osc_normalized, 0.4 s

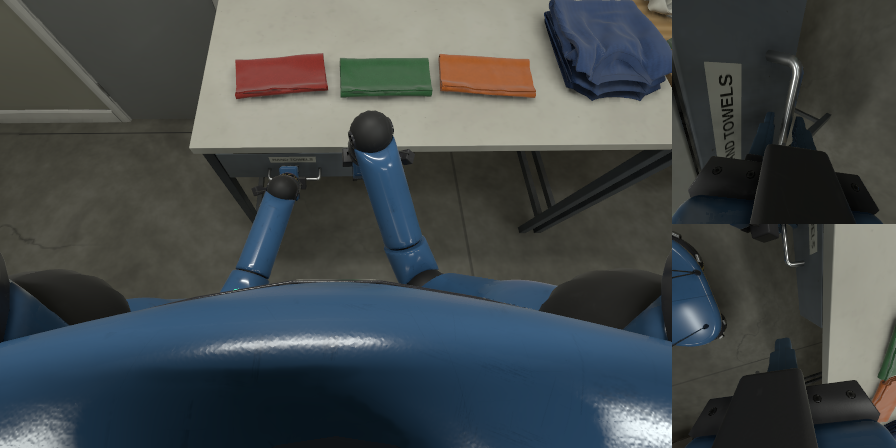R 480 -60 882, 26 1 -97, 96 5 26, 0. L 559 130 700, 61 0 -79, -79 0 -61, 28. Base. Head 0 69. Camera 86 0 1525, 36 0 -93, 0 -100 0

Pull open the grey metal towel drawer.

[0.000, 0.000, 0.000, 0.000, 0.000, 0.000, 1.00, 0.006, 0.002, -0.011, 0.000, 0.015, 0.000, 0.62, 0.000, 0.000, 0.000, 0.000, 0.000]
